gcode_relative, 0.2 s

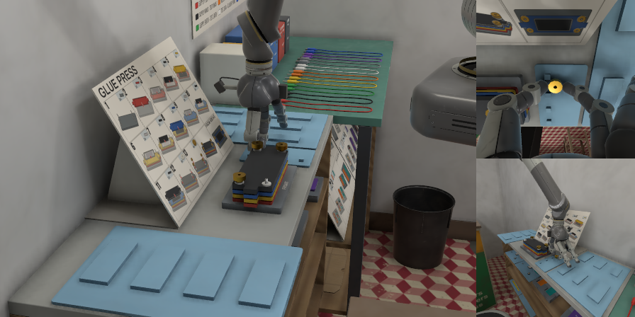R 562 -29 29, 0 0 -100, 26 -97 0, 25, tips 0 -26 175, 30 125 157, 0 23 178, -30 124 157. Base. Camera -162 1225 616, 49 -78 -39, -85 -52 -1

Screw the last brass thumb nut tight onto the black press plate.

G91 G1 X0.0 Y0.0 Z0.0 A0.0 B0.0 C0.0 S7.4
M100 (thumb) 0.0 3.3 -0.1
M100 (middle) 0.0 -2.8 0.1
